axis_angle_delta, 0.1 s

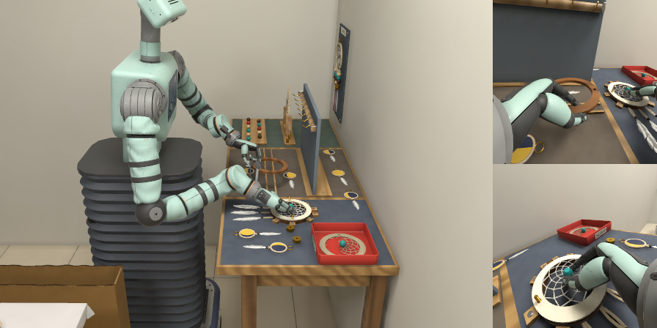R 478 -188 26, 73 36 -58, 44 -90 -1, 5, tips 14 27 104, 13 53 105, 6 37 55. L 367 15 78, 19 -72 -67, -97 -25 -1, 5, tips 13 -26 104, 13 -51 105, 5 -37 54. Base. Camera 345 -1509 798, 0 91 -42, 100 0 0

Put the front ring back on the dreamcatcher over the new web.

right position: 0.0 0.0 -0.2; rotation: 0.37 -0.59 0.71 0.1; gripper: 0.0; thumb: 0.1 0.5 -0.1; index: 0.1 -0.5 -0.2; middle: 0.0 0.0 0.0
left position: 0.0 0.0 0.0; gripper: 0.0; thumb: 0.0 -0.6 -0.2; index: 0.1 0.6 -0.2; middle: 0.0 0.0 0.0
base: 0.0 0.0 0.0
